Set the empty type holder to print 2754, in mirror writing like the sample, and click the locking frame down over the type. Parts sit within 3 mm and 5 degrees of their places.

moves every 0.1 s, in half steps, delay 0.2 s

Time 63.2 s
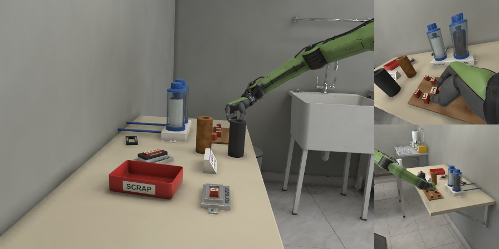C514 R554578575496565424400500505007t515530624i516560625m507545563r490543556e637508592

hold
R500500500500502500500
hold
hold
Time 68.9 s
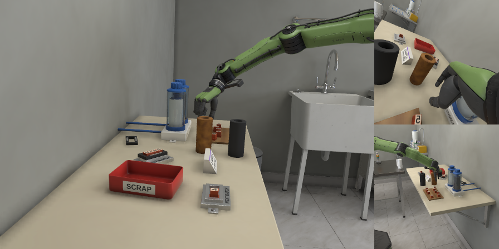C514 R521570546493598483428483432018t515524624i515570625m506544574r490540566e601492561

R546526530529450505500
R530522519519468505500
R511516506509488504500
R502508500
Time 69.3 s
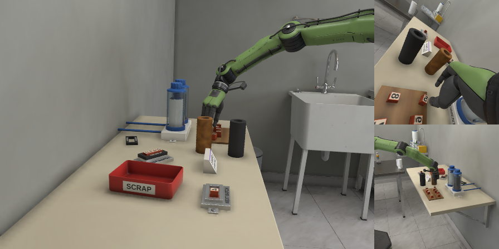C514 R529576552491600501454497411018t515524624i515570625m506544574r490540566e600489560

hold
hold
hold
hold
hold
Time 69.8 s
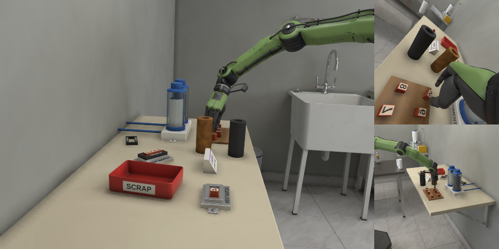C514 R531578553489599504459499409018t515524624i515570625m506544574r490540566e600489560

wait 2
R502508500503500504500
R502518502503500506500
R504526501503502507500
R504526499506502509500
R502522498505502507500
R502514498503500506500
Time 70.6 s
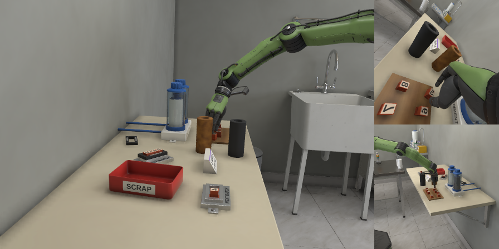C514 R531581553486599506458500409018t515524624i515570625m506544574r490540566e601491561

R502506500501500504500
R500502500
R500500500
hold
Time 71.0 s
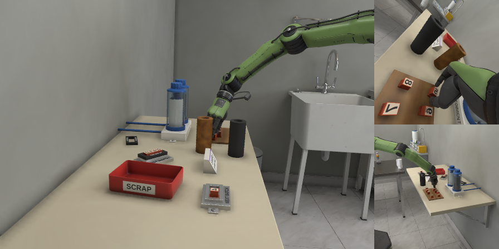C514 R531584553482598508458500409018t515524624i515570625m506544574r490540566e602492562

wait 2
Rt500504500i500495500
hold
Rt500504500i500495500
Rt500504500i500494500
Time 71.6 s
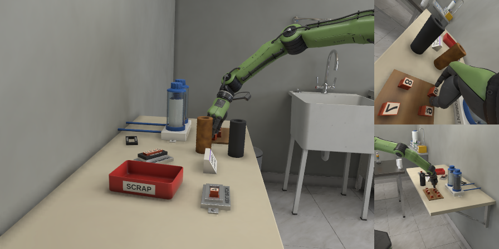C514 R531585553482598508458500409015t515526624i515568626m506544574r490540566e603492563

Ri500495500
Rt500503500i501494500
Rt501500500i500498499
Rt500506499i501492498m500500499r500500499
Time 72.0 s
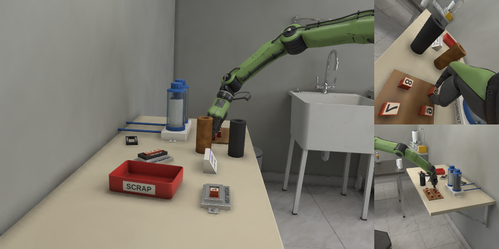C514 R531585553482598508458500409009t515529624i515562626m506544574r490540566e603492563

Rt501512497i502487496m500500497r500500497
Rt501516495i502485495
R500492500500500498500m500500497r500500497
R500480500497496494500t502517495i503485495m500500497r500500497
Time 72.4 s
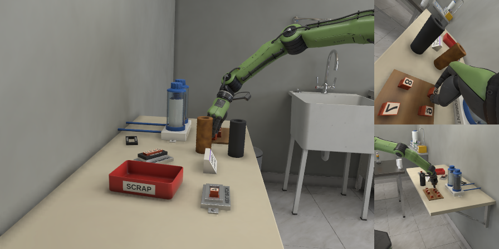C514 R531585553482598508458500409007t515530624i516560625m506544572r490540564e603492563

R498468500494494491500m500500497
R498462502494494489500m500500497r500500497
R482456491493498495500
R454448472489506506500i502484494m500500497r500501497
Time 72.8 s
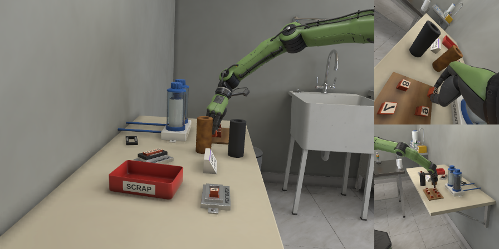C514 R531580553486599505460499408006t515531624i517560626m506544569r490540561e601491562

R426446453485516519500
R409450440483526528500
R405454426482532534500m500500497r500501498
R409458415481534538500
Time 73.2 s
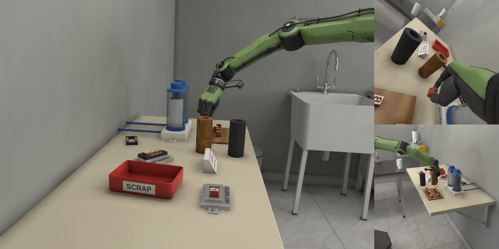C514 R520570547479598498455489412006t515531624i517560626m506544566r490541558e599489559

R417462404481538540500
R429462393481544538500m500501499r500501499
R451470389481552530500
R480484392482556522500
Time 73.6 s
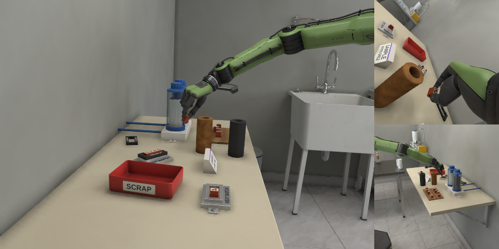C514 R501561529454589495440465428006t515531624i517560626m507544563r490542556e599492559

R510502400483558509500
R539522415487554498500
R552532431492546489500
R550530452495536487500
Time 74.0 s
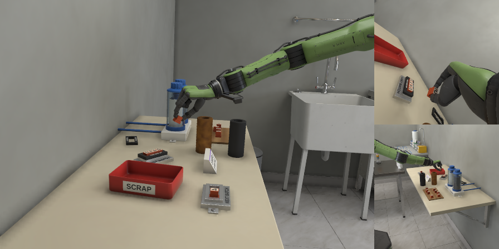C514 R498559509444583505423450461007t515531624i517560626m507545563r490543555e602507557

R536520473498524488500t503516495
R519512490
hold
hold
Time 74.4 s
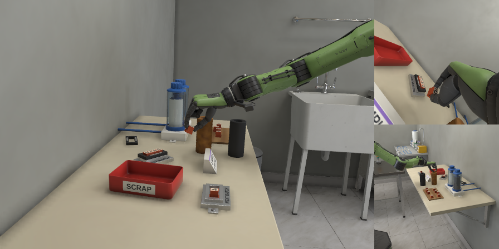C514 R507564500453587514412456481007t515531624i517560626m507545563r490543555e605523549

hold
hold
hold
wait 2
R500500500 B503500502
